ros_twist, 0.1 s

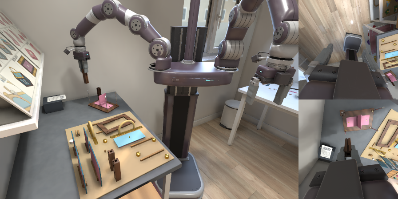R -87 -671 277, 0 0 -100, 47 88 0, 21. L 426 164 325, 0 0 -100, 0 -100 0, 94. Base. Camera 923 -259 578, -89 2 -45, 1 100 1

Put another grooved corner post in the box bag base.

right_twist: {linear: {x: -0.054, y: -0.023, z: -0.119}, angular: {x: 0.02, y: -0.02, z: -0.25}}
right_gripper: {position: 0.000}
left_twist: {linear: {x: 0.000, y: 0.000, z: 0.000}, angular: {x: 0.00, y: 0.00, z: 0.00}}
left_gripper: {position: 0.094}
cmd_vel: {linear: {x: 0.000, y: 0.000}, angular: {z: 0.00}}
